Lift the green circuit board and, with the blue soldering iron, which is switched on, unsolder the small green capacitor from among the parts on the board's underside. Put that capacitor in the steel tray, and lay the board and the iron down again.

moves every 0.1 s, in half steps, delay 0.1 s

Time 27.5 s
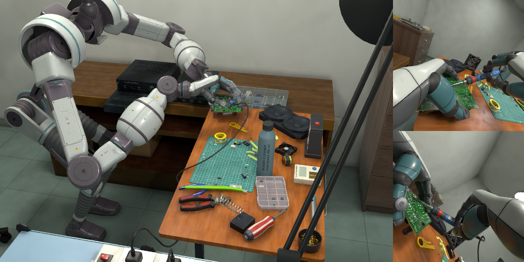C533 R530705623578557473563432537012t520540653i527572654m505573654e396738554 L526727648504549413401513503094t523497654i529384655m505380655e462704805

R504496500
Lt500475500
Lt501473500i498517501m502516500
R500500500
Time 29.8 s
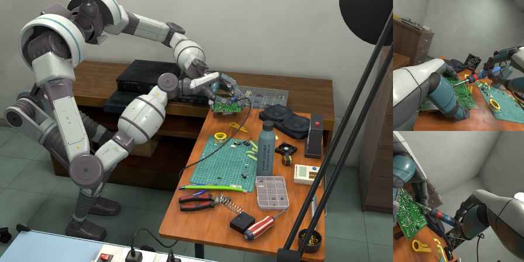C533 R530703623578557473563432537013t520540653i531572654m505574654e398738553 L526727648504549413401513503094t523497653i529384655m506380654e462704805

R506492502
R510494505
R514498507i499479491
R514500509
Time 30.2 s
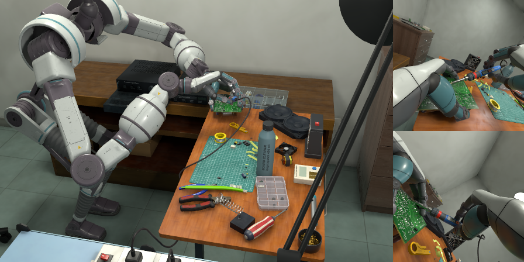C533 R532702624578557473563432537013t520540653i530572654m505573654e400737554 L526727648504549413401513503094t523497653i529384655m506380654e462704805

R510498507
R504498504
hold
hold
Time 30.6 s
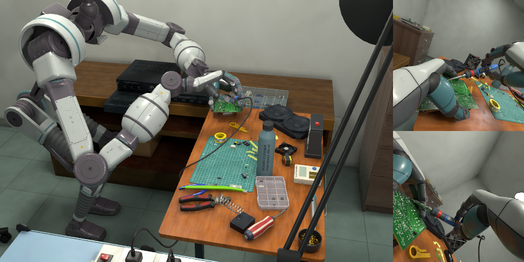C533 R533702625578557473563432537013t520540653i529572654m505573654e401738556 L526727648504549413401513503094t523497653i529384655m506380654e462704805

R500500500t505534487i500478491
hold
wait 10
Rt505535487
hold
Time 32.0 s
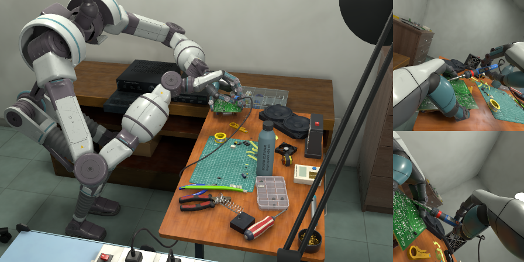C533 R533702625578557473563432537013t521540654i531572654m505573654e401738556 L526727648504549413401513503094t523497653i529384655m506380654e463704805

hold
R498500500
R496502500
R494504498
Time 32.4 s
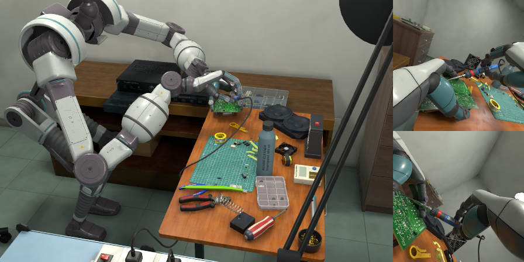C533 R533702625578557473563432537013t521540654i531572654m505573654e401738555 L526727648504549413401513503094t523497653i529384655m506380654e463704805

R492504498
R492504498
R494502498
R496502498t506535486m501488494
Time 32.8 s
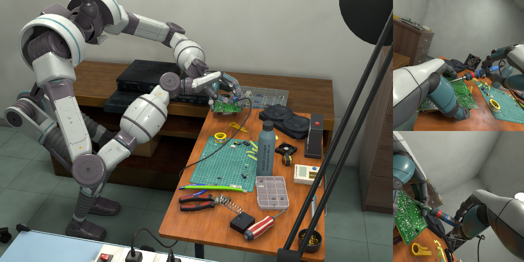C533 R532703624578557473563432537013t521540654i531572654m505573654e399738555 L526727648504549413401513503094t523497653i529384655m506380654e463704805

R496500500
hold
hold
R500500500
hold
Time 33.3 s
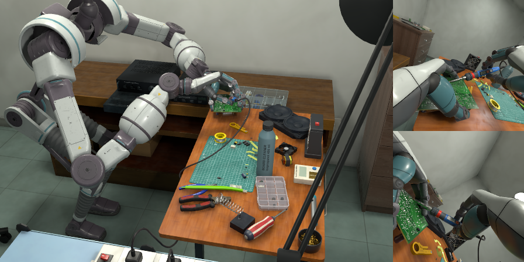C533 R531703624578557473563432537012t522540654i531572654m505573654e399738555 L526727648504549413401513503094t523497653i529384655m506380654e462704805

hold
R500500500
R500502500
R498504498
R498504498
R496504498
R496504498
